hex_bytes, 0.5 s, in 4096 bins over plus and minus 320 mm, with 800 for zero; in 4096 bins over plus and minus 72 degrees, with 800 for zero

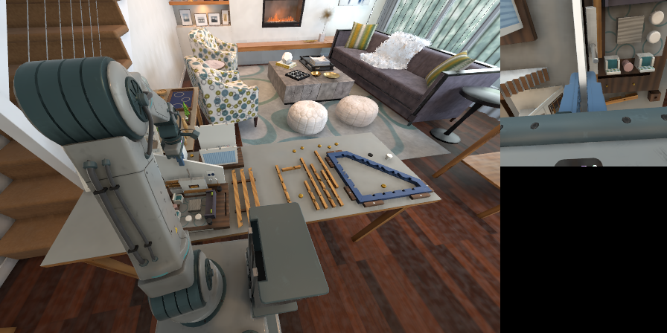R -288 516 481, -3 100 0, 12 0 -99, 8. Base. Head -97 49. Camera 741, 0 75 66, 100 0 0

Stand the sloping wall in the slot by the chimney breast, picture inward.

80281F824800800800FED800800800800800
